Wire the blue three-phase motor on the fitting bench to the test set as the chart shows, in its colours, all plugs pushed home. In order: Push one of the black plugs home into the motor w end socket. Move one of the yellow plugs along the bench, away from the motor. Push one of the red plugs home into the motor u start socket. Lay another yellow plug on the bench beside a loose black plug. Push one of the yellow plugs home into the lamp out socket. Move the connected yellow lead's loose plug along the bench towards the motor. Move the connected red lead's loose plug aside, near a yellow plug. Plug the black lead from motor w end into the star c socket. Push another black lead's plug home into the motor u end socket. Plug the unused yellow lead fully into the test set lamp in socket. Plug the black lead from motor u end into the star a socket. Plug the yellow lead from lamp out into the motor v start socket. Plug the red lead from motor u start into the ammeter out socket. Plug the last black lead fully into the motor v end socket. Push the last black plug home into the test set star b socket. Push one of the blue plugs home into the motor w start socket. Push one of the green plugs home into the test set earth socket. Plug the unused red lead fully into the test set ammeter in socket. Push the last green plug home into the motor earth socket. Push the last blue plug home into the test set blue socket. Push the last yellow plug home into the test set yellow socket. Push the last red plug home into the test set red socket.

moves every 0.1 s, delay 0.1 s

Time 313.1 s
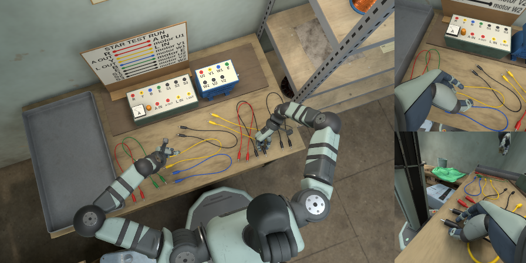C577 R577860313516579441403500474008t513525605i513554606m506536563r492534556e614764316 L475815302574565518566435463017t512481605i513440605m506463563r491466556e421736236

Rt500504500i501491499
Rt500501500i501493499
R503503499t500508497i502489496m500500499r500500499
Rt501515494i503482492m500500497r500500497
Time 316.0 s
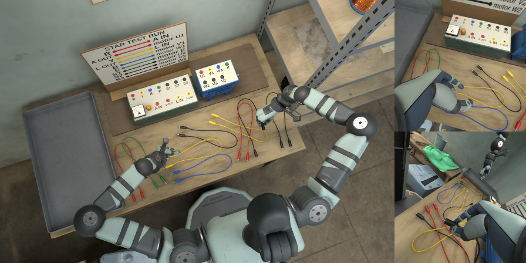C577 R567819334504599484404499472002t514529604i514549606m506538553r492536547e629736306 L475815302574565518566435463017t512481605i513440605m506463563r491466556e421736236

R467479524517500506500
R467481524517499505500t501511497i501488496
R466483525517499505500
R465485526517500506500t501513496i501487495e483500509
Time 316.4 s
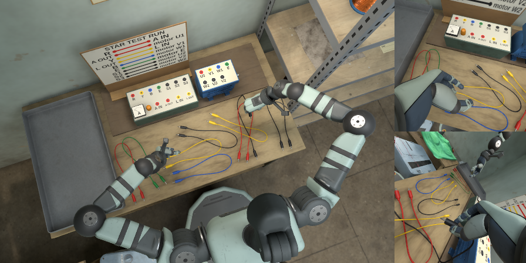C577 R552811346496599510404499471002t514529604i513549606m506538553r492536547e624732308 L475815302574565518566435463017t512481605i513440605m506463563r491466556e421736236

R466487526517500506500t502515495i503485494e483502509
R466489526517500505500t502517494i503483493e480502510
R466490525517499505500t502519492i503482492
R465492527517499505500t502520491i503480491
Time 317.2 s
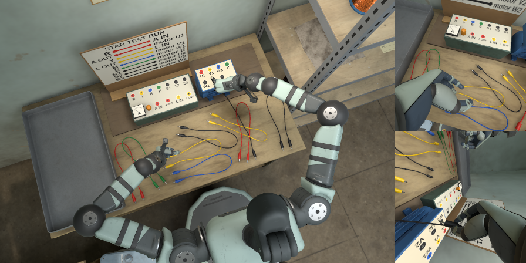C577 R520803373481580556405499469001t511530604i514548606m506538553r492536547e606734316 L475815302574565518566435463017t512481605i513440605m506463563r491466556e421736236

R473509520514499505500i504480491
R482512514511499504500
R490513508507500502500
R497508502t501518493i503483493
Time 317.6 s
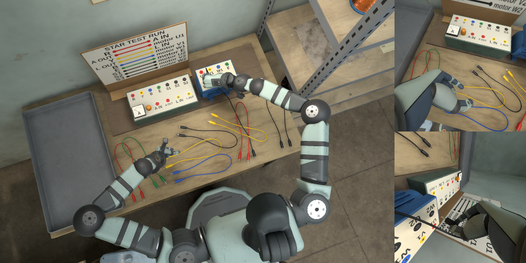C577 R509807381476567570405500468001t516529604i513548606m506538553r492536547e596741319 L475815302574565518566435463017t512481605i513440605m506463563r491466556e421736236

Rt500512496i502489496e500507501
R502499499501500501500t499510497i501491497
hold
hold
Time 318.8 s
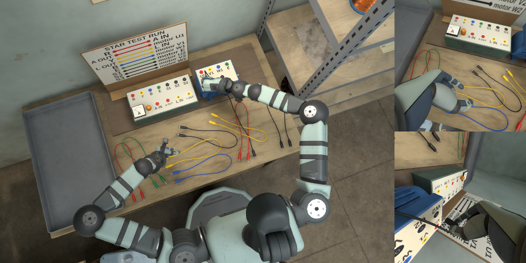C577 R509811380477559578405505469002t515529604i513549606m506538553r492536547e595744320 L475815302574565518566435463017t512481605i513440605m506463563r491466556e421736236

R501506499501500500500
R501504499
R501503499
R501502499t499510497i502490497
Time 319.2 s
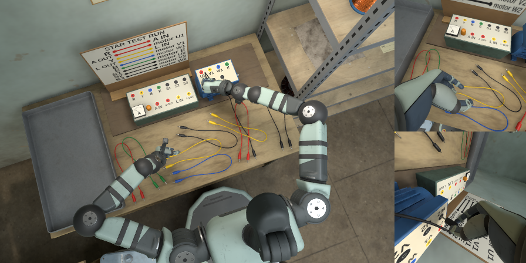C577 R509814380478558578405506469002t515529604i513549606m506538553r492536547e595746320 L475815302574565518566435463017t512481605i513440605m506463563r491466556e421736236

hold
hold
R501500499
hold
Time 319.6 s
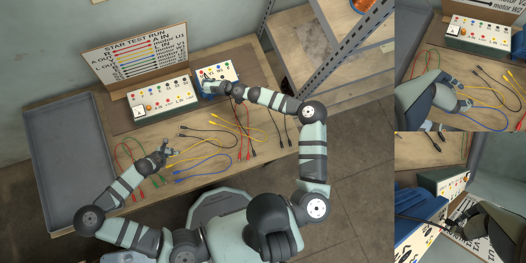C577 R509815380477558578405506469002t514529604i514549606m506538553r492536547e595746320 L475815302574565518566435463017t512481605i513440605m506463563r491466556e421736236

hold
R501498499
R500497499
R499497500
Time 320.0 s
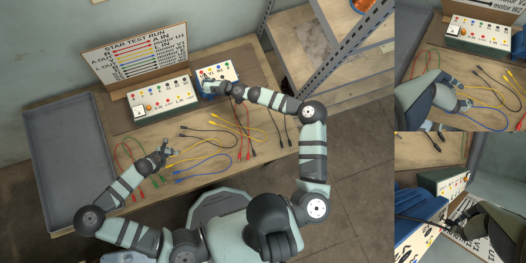C577 R509815380478558578405506469002t513529604i514549606m506538553r492536547e595746320 L475815302574565518566435463017t512481605i513440605m506463563r491466556e421736236

R498497500
Rt500509497i501488496
hold
hold
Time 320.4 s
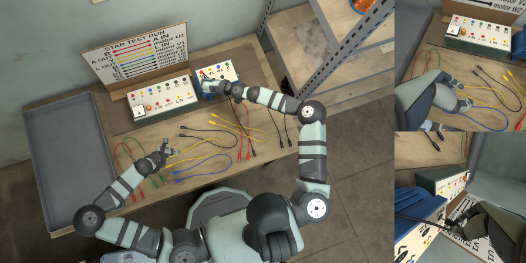C577 R508814380477558578405506469002t513529604i513549606m506538553r492536547e594746320 L475815302574565518566435463017t512481605i513440605m506463563r491466556e421736236

hold
hold
R499499500500500501500
R498499501
R499500501500500501500
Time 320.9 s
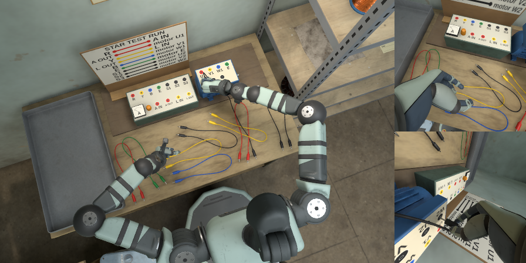C577 R508814381477558578405505469002t513528604i513549606m506538553r492536547e594746320 L475815302574565518566435463017t512481605i513440605m506463563r491466556e421736236

R500499500
hold
hold
hold
R500500499
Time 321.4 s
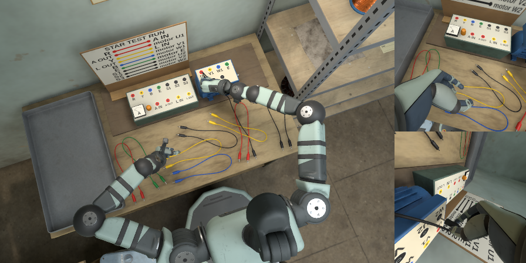C577 R508814381477558578405504469002t513528604i513549606m506538553r492536547e594746320 L475815302574565518566435463017t512481605i513440605m506463563r491466556e421736236

hold
R500501498
R501502498
R501503498
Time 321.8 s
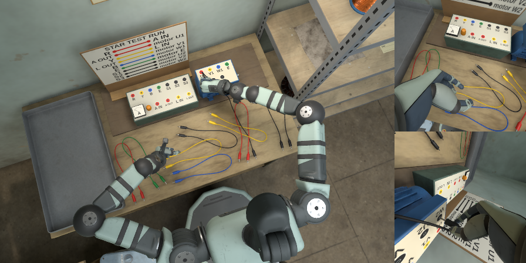C577 R507815381477558578405504469002t513528604i513549606m506538553r492536547e593747320 L475815302574565518566435463017t512481605i513440605m506463563r491466556e421736236

R501502499
hold
R501500499
hold
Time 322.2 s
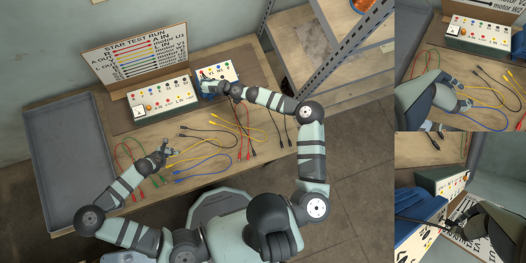C577 R507815381477558578405504469002t513528604i513549606m506538553r492536547e593747320 L475815302574565518566435463017t512481605i513440605m506463563r491466556e421736236

hold
hold
R502500498501500503500
R503501498503500506500
hold
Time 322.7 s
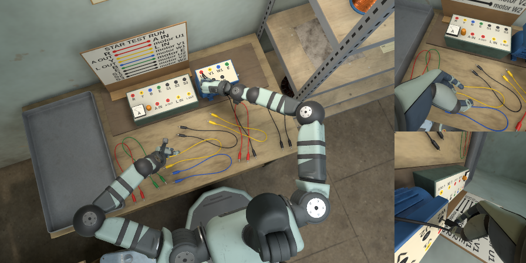C577 R507816381475556579405502469002t512528604i513549606m506538553r492536547e594748320 L475815302574565518566435463017t512481605i513440605m506463563r491466556e421736236

Rt501511497i502487496
Rt501510497i502488496
hold
hold
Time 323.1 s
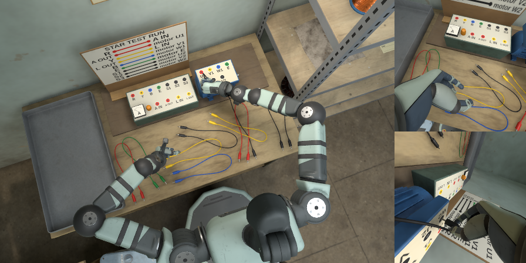C577 R508816381474554580405500469002t512528604i513548606m506538553r492536547e595749320 L475815302574565518566435463017t512481605i513440605m506463563r491466556e421736236

hold
R502500498
hold
R502501499
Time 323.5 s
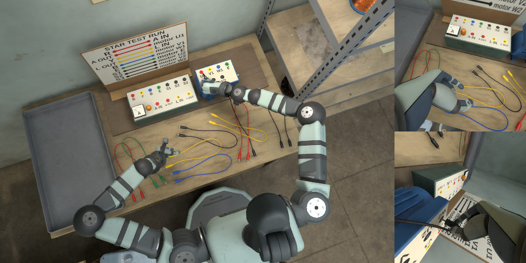C577 R508816380474554580405500469002t512528604i513548606m506538553r492536547e595749320 L475815302574565518566435463017t512481605i513440605m506463563r491466556e421736236

R502503499
R503505499t501511497i502487496
R503505500t502513496i503485494
R502504500t502515495i503483493
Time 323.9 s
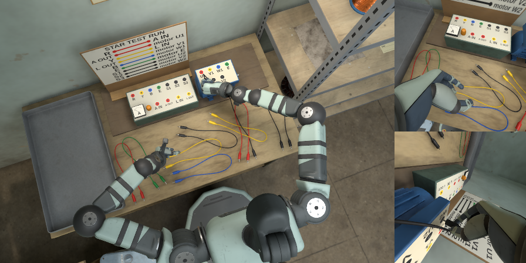C577 R508816380474554580405500469002t512529604i513549606m506538553r492536547e596750320 L475815302574565518566435463017t512481605i513440605m506463563r491466556e421736236

R501502500t503517494i504481492
R501502500t503519493i504479491
Rt503521492i504478490
hold
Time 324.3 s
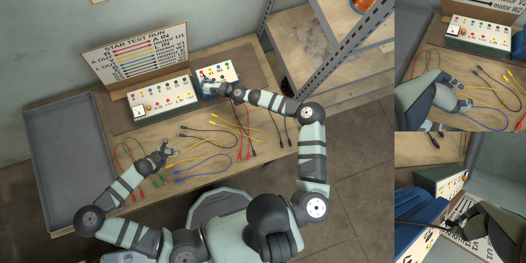C577 R508817380474554580405500469002t512529604i513548606m506538553r492536547e595750320 L475815302574565518566435463017t512481605i513440605m506463563r491466556e421736236

hold
R501500500
R501498500 L501499499
R502499501
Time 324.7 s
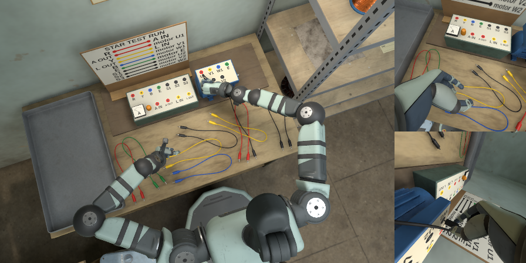C577 R508817380474554580405500469001t512529604i514548606m506538553r492536547e595750320 L475815302574565518566435463017t512481605i513440605m506463563r491466556e421736236

R501500501t502518494i502480492
Rt501512496i501486495
R500501498t501514496i501484494
R501501497t501516494i501481492
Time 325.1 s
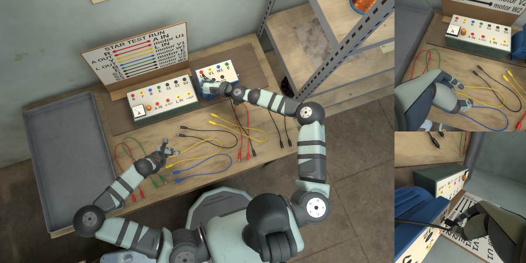C577 R508817381474554580405500469002t512529605i514549606m506538553r492536547e595750320 L475815302574565518566435463017t512481605i513440605m506463563r491466556e421736236

R502500497t501511497i502487496
R504501498t502513496i501485495
R504502499t502515495i500483493
R503501501t502517494i503481492
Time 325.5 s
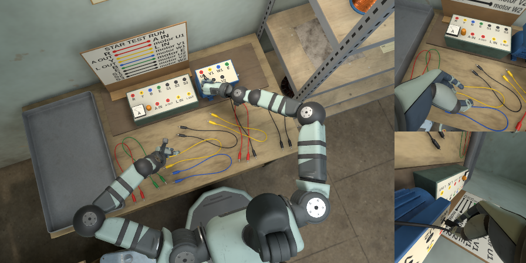C577 R508817380474554580405500469002t512528605i513548607m506538553r492536547e595750320 L475815302574565518566435463017t512481605i513440605m506463563r491466556e421736236

R502501502t503519493i504479491
R501502502t502521492i503477490
R500502501t502522491
R500501499i504477489
